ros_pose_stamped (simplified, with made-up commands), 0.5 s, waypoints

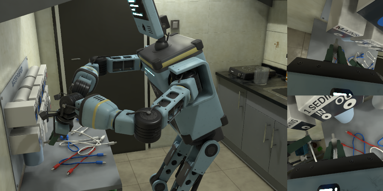R 590 128 975, 47 29 -83, -1 -94 -33, 12. L 630 233 987, 45 -31 -84, 1 -94 35, 14. Base. Camera 529 1377 1532, -23 -92 -31, -97 25 -1
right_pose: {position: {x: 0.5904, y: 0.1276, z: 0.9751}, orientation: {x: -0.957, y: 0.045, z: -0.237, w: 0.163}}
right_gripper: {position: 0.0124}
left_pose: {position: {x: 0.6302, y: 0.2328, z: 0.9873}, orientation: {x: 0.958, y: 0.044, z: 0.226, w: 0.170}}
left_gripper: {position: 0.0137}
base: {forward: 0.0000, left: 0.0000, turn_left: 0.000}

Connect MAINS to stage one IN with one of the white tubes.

right_pose: {position: {x: 0.6294, y: 0.1296, z: 0.9763}, orientation: {x: -0.956, y: 0.042, z: -0.239, w: 0.166}}
right_gripper: {position: 0.0003}
left_pose: {position: {x: 0.6304, y: 0.2330, z: 0.9871}, orientation: {x: 0.958, y: 0.044, z: 0.226, w: 0.170}}
left_gripper: {position: 0.0000}
